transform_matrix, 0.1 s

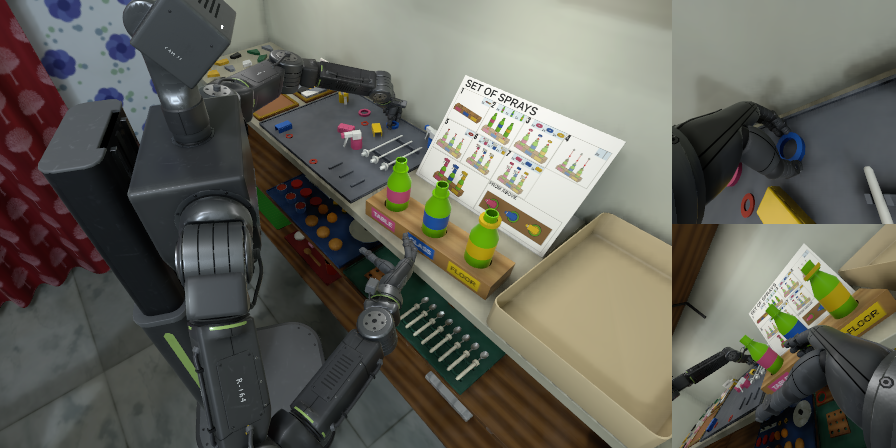R 375 -72 937, -14 99 0, 99 14 0, 81, tips 13 -10 103, 18 89 104, 3 90 105, -11 90 102, -24 88 86. L 595 541 840, 1 0 -100, -65 -76 0, 41, tips 13 -14 105, 20 -63 105, 6 -71 105, -8 -33 55, -18 -33 49. Base. Camera 181 -604 1569, 12 69 -71, 98 -21 -4
right matrix: 0.001 0.990 -0.141 0.375 -0.001 0.141 0.990 -0.072 1.000 -0.001 0.001 0.937; gripper: 0.081; thumb: 0.013 -0.010 0.103; index: 0.018 0.089 0.104; middle: 0.003 0.090 0.105; ring: -0.011 0.090 0.102; little: -0.024 0.088 0.086
left matrix: 0.762 -0.647 0.005 0.595 -0.647 -0.762 0.000 0.541 0.004 -0.004 -1.000 0.840; gripper: 0.041; thumb: 0.013 -0.014 0.105; index: 0.020 -0.063 0.105; middle: 0.006 -0.071 0.105; ring: -0.008 -0.033 0.055; little: -0.018 -0.033 0.049
base: 0.000 0.000 0.000

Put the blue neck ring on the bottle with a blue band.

right matrix: 0.002 0.990 -0.141 0.375 -0.001 0.141 0.990 -0.071 1.000 -0.002 0.001 0.937
left matrix: 0.763 -0.647 0.002 0.594 -0.647 -0.763 -0.003 0.541 0.004 0.001 -1.000 0.840; gripper: 0.021; thumb: 0.014 -0.029 0.102; index: 0.019 -0.055 0.104; middle: 0.005 -0.064 0.104; ring: -0.008 -0.033 0.052; little: -0.018 -0.033 0.047
